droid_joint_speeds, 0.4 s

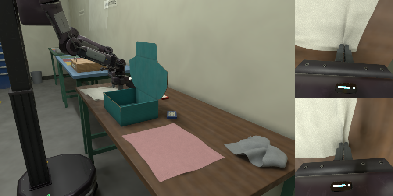R joints 14 -5 -19 56 2 -71 108, 479 -78 14, 0 0 -100, 100 0 0, 2. L joints 33 11 -42 43 -50 -51 77, 502 139 15, 0 0 -100, -1 100 0, 2. Torso joints 945. Base. Camera -9 -1341 446, 46 83 -33, 87 -49 0

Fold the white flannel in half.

[0.02, -0.01, 0.00, -0.04, 0.00, 0.02, 0.00, 0.89, 0.01, -0.01, 0.00, -0.03, 0.02, 0.02, -0.02, 0.89, 0.000, 0.000, 0.000, 0.000]
